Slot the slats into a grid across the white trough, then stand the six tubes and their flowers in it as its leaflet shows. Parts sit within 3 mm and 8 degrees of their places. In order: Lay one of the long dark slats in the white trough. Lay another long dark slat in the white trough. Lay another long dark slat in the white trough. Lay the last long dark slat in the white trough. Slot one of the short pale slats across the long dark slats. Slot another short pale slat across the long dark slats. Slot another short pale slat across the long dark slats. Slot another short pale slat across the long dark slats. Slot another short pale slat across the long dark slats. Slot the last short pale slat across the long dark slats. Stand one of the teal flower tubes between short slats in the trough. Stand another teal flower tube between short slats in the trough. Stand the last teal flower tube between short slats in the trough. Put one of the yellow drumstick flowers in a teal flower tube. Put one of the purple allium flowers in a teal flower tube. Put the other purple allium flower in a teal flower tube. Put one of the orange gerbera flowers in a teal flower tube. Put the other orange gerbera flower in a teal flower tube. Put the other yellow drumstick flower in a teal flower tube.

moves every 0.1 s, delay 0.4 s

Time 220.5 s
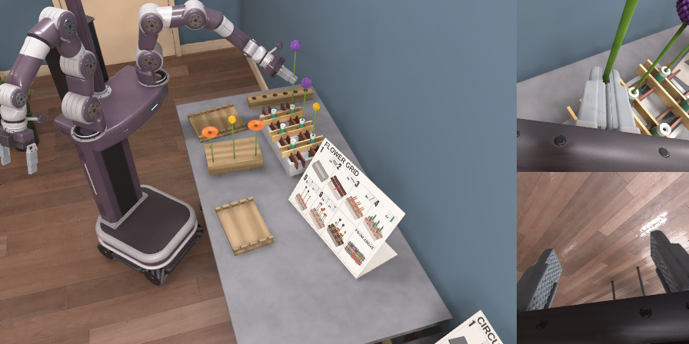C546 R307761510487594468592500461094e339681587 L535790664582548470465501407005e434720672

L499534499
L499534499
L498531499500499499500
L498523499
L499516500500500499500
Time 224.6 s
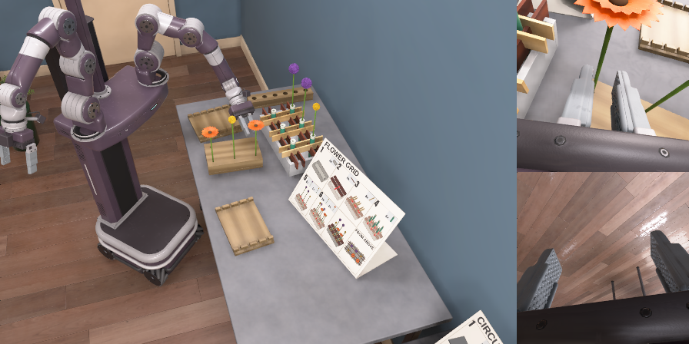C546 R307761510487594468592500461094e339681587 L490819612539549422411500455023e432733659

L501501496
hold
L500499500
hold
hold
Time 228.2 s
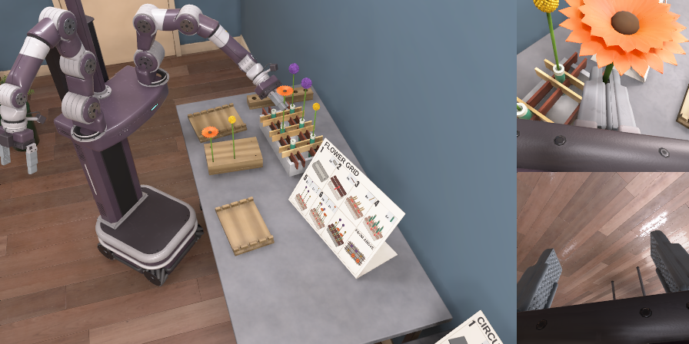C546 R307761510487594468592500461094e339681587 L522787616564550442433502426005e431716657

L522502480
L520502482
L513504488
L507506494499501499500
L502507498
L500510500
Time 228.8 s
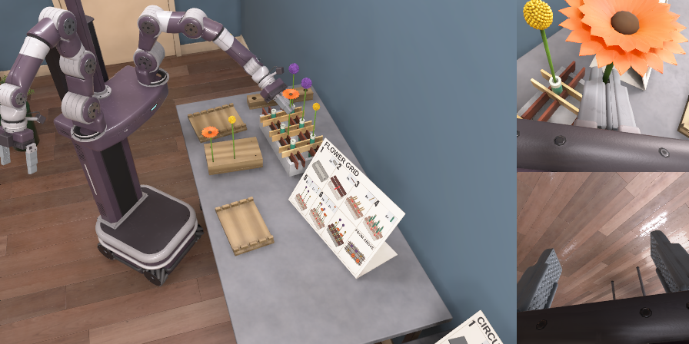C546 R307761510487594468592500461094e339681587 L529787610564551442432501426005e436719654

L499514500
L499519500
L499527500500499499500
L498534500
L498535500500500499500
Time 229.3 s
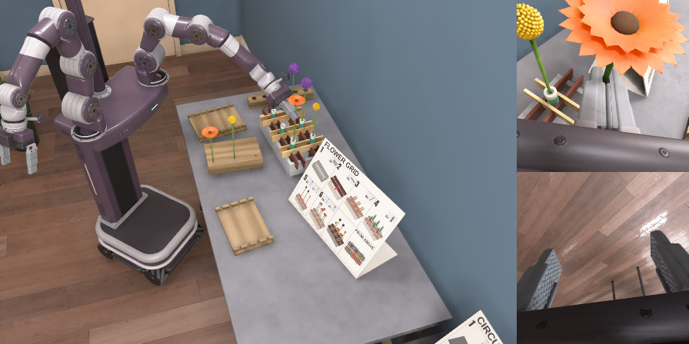C546 R307761510487594468592500461094e339681587 L533792606564550441432501427005e441725652

L499532500
L499525500
L499516500
L498507500
hold
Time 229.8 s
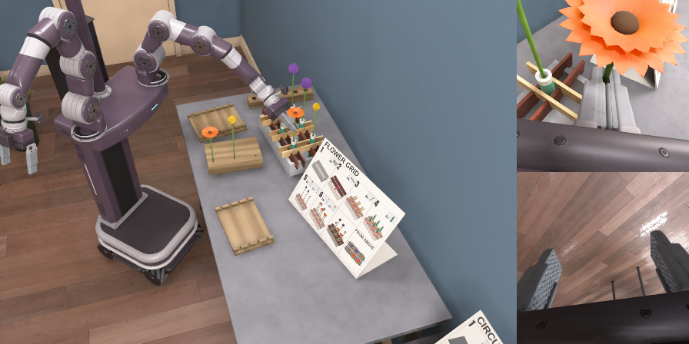C546 R307761510487594468592500461094e339681587 L533809606564549441432502427005e444739651

L499500501
hold
hold
L499500500500500500517
hold
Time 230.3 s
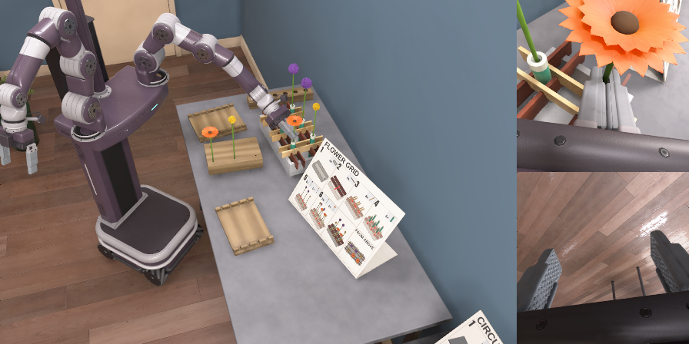C546 R307761510487594468592500461094e339681587 L533815606564549441432502427005e444742651

hold
hold
L498498503
L489497510
L478496516500501500500
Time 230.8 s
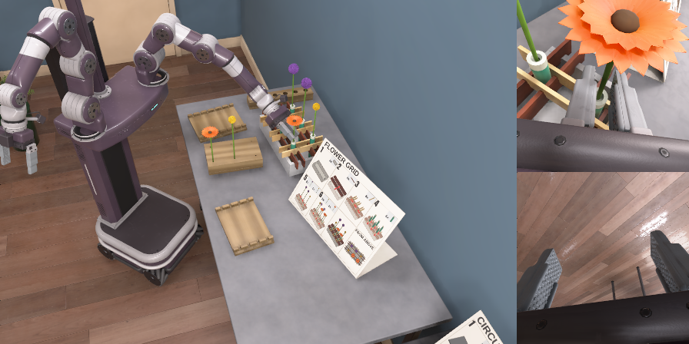C546 R307761510487594468592500461094e339681587 L533816606564549441432502427022e444743651

L465495520500507500500
L455495520500513500514
L451497515499516500500
L451500509499518501500
L452501505499520501500
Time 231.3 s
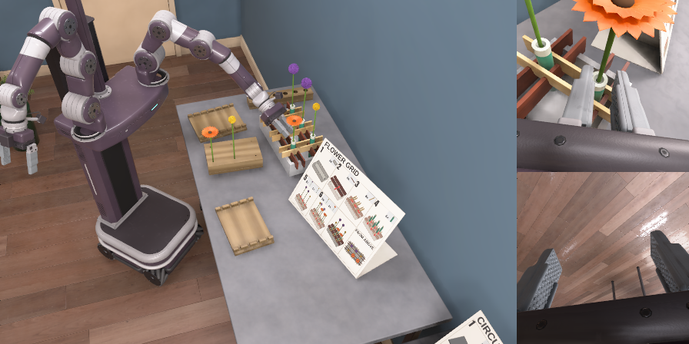C546 R307761510486594468592500461094e339681587 L524815612562549439429502430022e439738655

L454501503499520501500
L456502502500520501500
L458502501500520501500
L459502499499520501500
L460502496499520501500
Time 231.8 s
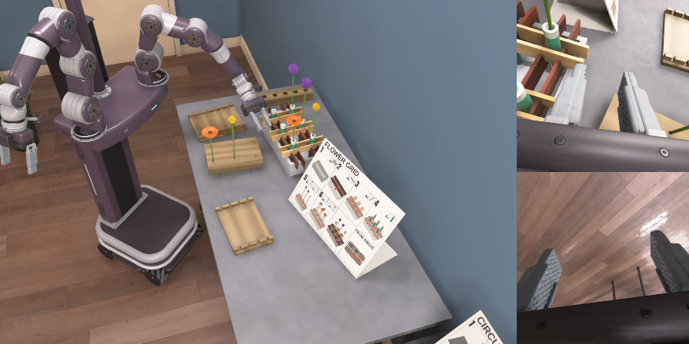C546 R307761510486594468592500461094e339681587 L500814617542549423412502453036e434732662

L462503493500520501500
L464503491500520501500
L465502490499520501500
L465501489499519500500
L466501488500519500500
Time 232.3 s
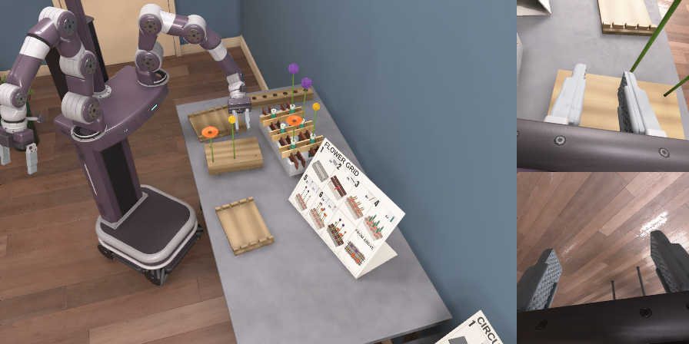C546 R307761510487594468592500461094e339681587 L476817616508550414400501491036e433731665

L468501489500518501500
L474501491500515501500
L482501493500511500500
L491500496500506500500
L497499499
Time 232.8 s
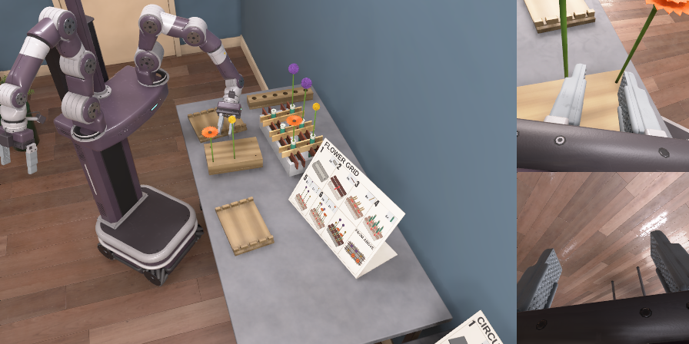C546 R307761510487594468592500461094e339681587 L458818610478550416403500525036e434731661

hold
hold
L497502493500500500486
L494504485
L492505482
L492505482
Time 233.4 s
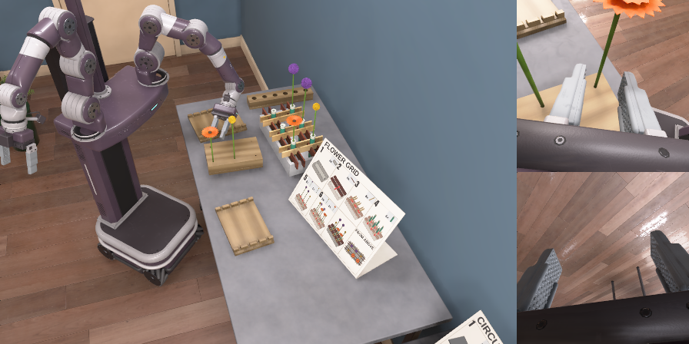C546 R307761510487594468592500461094e339681587 L453818608470550419406500535036e434732659

L493505484
L495504487
L497502492
L498501496
L499500498
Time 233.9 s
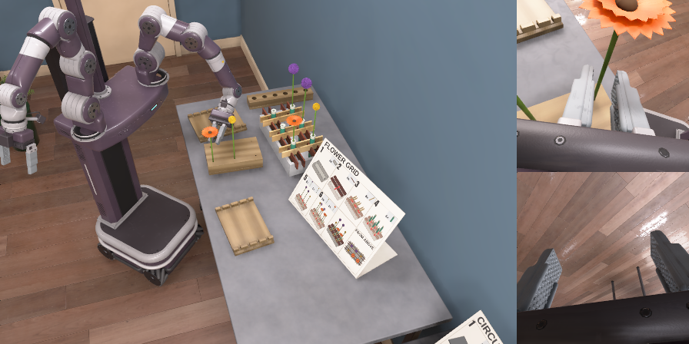C546 R307761510487594468592500461094e339681587 L450821599469550419407500535022e433733653

hold
hold
hold
L500499501500500500485
hold
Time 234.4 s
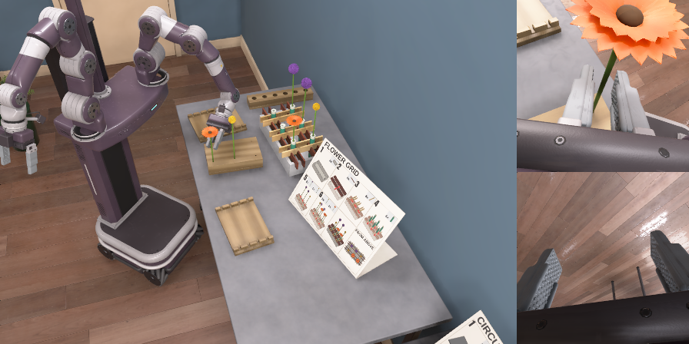C546 R307761510487594468592500461094e339681587 L449822596470550419406500535022e433734651

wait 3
L499500500
L499499500500500500497
L499498500
L499494500
L499488501500500501508
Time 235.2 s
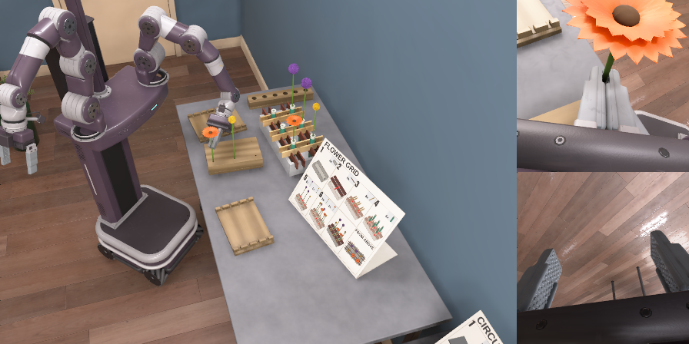C546 R307761510487594468592500461094e339681587 L449822596470550419406500535005e433734652

L499483501
L499481500
L499480500
L499481500
L500486501
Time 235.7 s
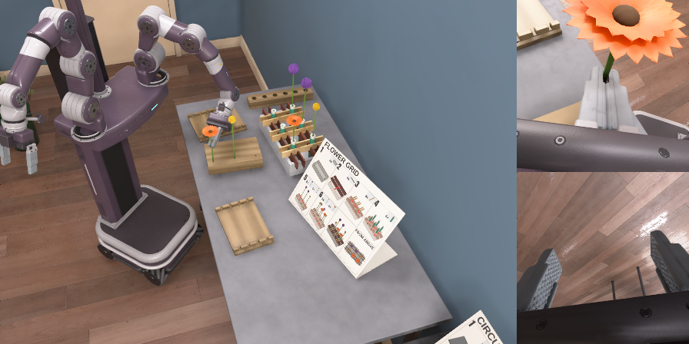C546 R307761510487594468592500461094e339681587 L449819596470550419406500535005e431730652

L500493501
L500498500
hold
hold
L504495506500496499500
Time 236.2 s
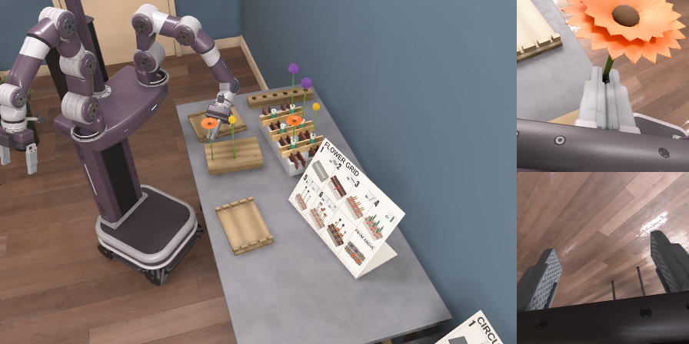C546 R307761510487594468592500461094e339681587 L449810596470550419406500535005e428724653

L510490512500492499500
L515486517499488500500
L519485519499485500500
L521485520500483500500
L522486519500483500500
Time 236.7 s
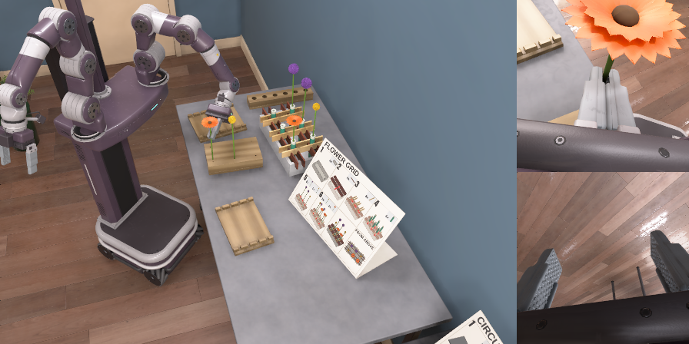C546 R307761510487594468592500461094e339681587 L450808598473550418405501531005e427722655

L523487518500483500500
Re500501500 L524487518500483500500e492488508
Re500501501 L525488518500482500500e497486507
Re500501499 L525489517500482500500e500486506
L526490517500483499500e498490505
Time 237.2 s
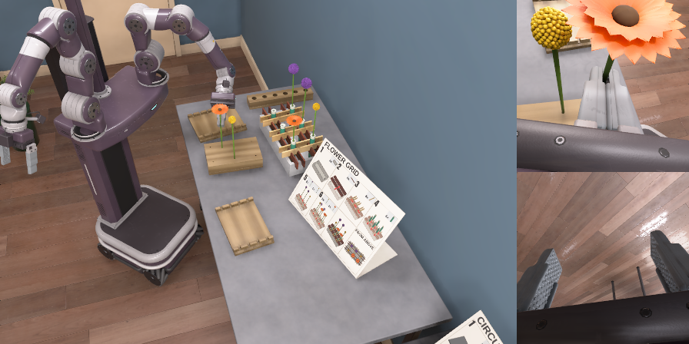C546 R307761510487594468592500461094e339681587 L460801607496549413400501505005e422717661

Re500500500 L527490517500483499500e498492504
L528491518500482500500e498493503
L529492518500482500500e497495502
L530492518500483499500e497497501
L531492518500482499500e497498500
